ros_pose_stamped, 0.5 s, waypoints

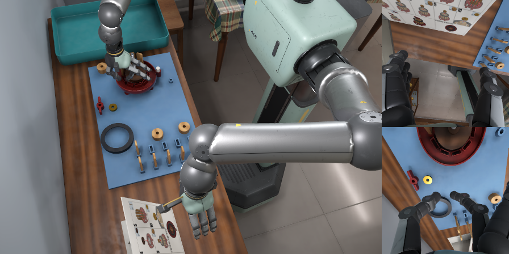R 557 -253 194, -3 2 -100, -94 34 4, 16, tips 0 -18 145, 23 103 129, 0 16 146, -23 102 129. L 533 358 347, 0 0 -100, 0 -100 0, 126, tips 0 76 145, 23 -74 147, 0 -74 147, -23 -74 147. Base. Camera 664 555 1183, -23 -44 -87, -91 40 4
right_pose: {position: {x: 0.5569, y: -0.2532, z: 0.1939}, orientation: {x: 0.575, y: -0.818, z: -0.016, w: 0.010}}
right_gripper: {position: 0.0161}
right_thumb: {thumb_x: 0.0000, thumb_y: -0.0177, thumb_z: 0.1448}
right_index: {index_x: 0.0230, index_y: 0.1025, index_z: 0.1291}
right_middle: {middle_x: 0.0000, middle_y: 0.0161, middle_z: 0.1464}
right_ring: {ring_x: -0.0230, ring_y: 0.1022, ring_z: 0.1292}
left_pose: {position: {x: 0.5327, y: 0.3585, z: 0.3465}, orientation: {x: -1.000, y: 0.000, z: 0.001, w: 0.000}}
left_gripper: {position: 0.1261}
left_thumb: {thumb_x: 0.0000, thumb_y: 0.0757, thumb_z: 0.1449}
left_index: {index_x: 0.0230, index_y: -0.0741, index_z: 0.1465}
left_middle: {middle_x: 0.0000, middle_y: -0.0741, middle_z: 0.1465}
left_ring: {ring_x: -0.0230, ring_y: -0.0741, ring_z: 0.1465}
base: {forward: 0.0000, left: 0.0000, turn_left: 0.000}

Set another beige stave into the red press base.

right_pose: {position: {x: 0.5860, y: -0.0703, z: 0.1667}, orientation: {x: 0.636, y: -0.770, z: 0.037, w: -0.036}}
right_gripper: {position: 0.0185}
right_thumb: {thumb_x: 0.0000, thumb_y: -0.0189, thumb_z: 0.1448}
right_index: {index_x: 0.0230, index_y: 0.1026, index_z: 0.1285}
right_middle: {middle_x: 0.0000, middle_y: 0.0183, middle_z: 0.1465}
right_ring: {ring_x: -0.0230, ring_y: 0.1023, ring_z: 0.1291}
left_pose: {position: {x: 0.5322, y: 0.3591, z: 0.3467}, orientation: {x: -1.000, y: 0.000, z: 0.001, w: 0.000}}
